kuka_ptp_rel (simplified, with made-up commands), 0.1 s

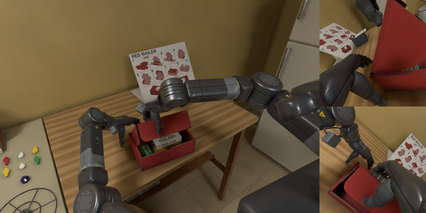R joints 110 -3 -86 78 66 -84 73, 526 142 1010, 2 0 -100, 99 15 2, 65, tips 15 6 124, 21 87 126, 4 85 125, -13 82 122, -28 83 109. L joints 73 32 -42 56 -84 79 129, 632 207 889, -2 -24 -97, -43 88 -21, 96, tips 15 13 123, 21 -107 123, 4 -108 125, -12 -108 121, -28 -105 102. Torso joints 219. Base. Camera -10 342 1496, 75 -32 -57, -41 -91 -2

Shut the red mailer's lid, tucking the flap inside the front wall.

R: GRIP(63.5)
L: PTP_REL {A1 0.02, A2 -0.03, A3 -0.01, A4 -0.05, A5 -0.01, A6 0.00, A7 -0.01}
